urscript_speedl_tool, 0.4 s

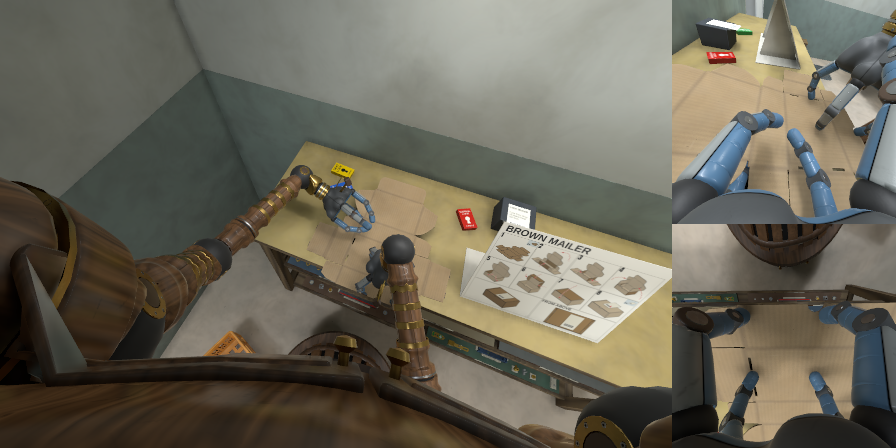R 160 894 283, 3 100 5, -37 -4 93, 130, tips 0 -75 179, 77 0 179, 0 75 178, -75 0 179. L 114 832 472, 82 34 -45, -2 -79 -62, 195, tips 0 147 156, 15 0 179, -1 -81 179, -20 0 179. Base. Camera 917, 0 87 49, 100 0 0

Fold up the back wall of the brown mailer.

speedl(in_tool([-0.001, 0.001, 0.015, 0.22, 0.18, 0.00]), a=5) # right
rq_move(85) # right
set_thumb([0.000, 0.000, 0.000]) # right
set_index([-0.002, 0.001, 0.002]) # right
set_middle([0.000, 0.000, 0.000]) # right
set_ring([0.000, 0.000, 0.000]) # right
speedl(in_tool([-0.010, 0.013, -0.001, 0.01, -0.01, 0.13]), a=5) # left
rq_move(0) # left
set_thumb([0.000, 0.000, 0.000]) # left
set_index([0.000, 0.000, 0.000]) # left
set_middle([0.008, 0.016, 0.003]) # left
set_ring([0.000, 0.000, 0.000]) # left
set_base([0.000, 0.000, 0.000])
